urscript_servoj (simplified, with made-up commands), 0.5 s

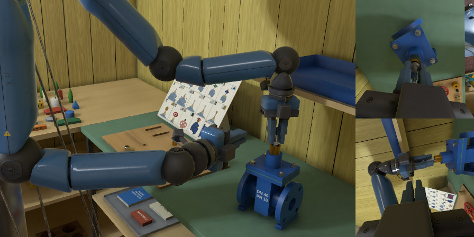R joints -7 -10 102 89 -40 2, 521 -16 1091, 68 73 0, 0 0 -100, 7. L joints -10 38 63 0 -102 -73, 645 119 1028, 0 0 -100, -99 -12 0, 19. Torso joints 820. Base. Camera 373 -938 1497, 0 93 -37, 100 1 2
right: servoj([-0.1255, -0.1769, 1.7716, 1.5454, -0.6969, 0.0308])
right: rq_move(236)
left: servoj([-0.1695, 0.6698, 1.1081, 0.0000, -1.7736, -1.2805])
left: rq_move(204)
set_torso([0.820])
set_base([0.000, 0.000, 0.0000])

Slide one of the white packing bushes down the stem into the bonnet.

right: servoj([-0.1255, -0.1756, 1.7702, 1.5451, -0.6969, 0.0311])
right: rq_move(232)
left: servoj([-0.1699, 0.6678, 1.0935, 0.0001, -1.7577, -1.2801])
left: rq_move(214)
set_base([0.000, 0.000, -0.0001])
